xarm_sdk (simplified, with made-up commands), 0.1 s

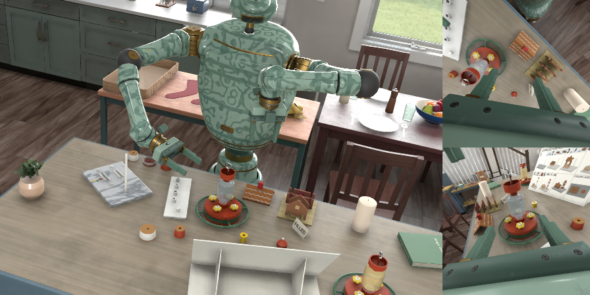R 519 58 949, 2 97 -23, 100 -1 2, 82. L 391 247 1070, 1 1 -100, -63 78 0, 68. Base. Camera 1774 768 1855, -78 -38 -50, -49 87 11
right.set_servo_cartesian([519.3, 57.6, 948.9, 174.9, -76.4, 94.3])
right.set_gripper_position(637)
left.set_servo_cartesian([390.6, 246.7, 1070.0, 180.0, 0.6, -141.3])
left.set_gripper_position(523)
base.move(0.0, 0.0, 0.0)

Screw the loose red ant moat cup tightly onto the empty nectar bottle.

finish()
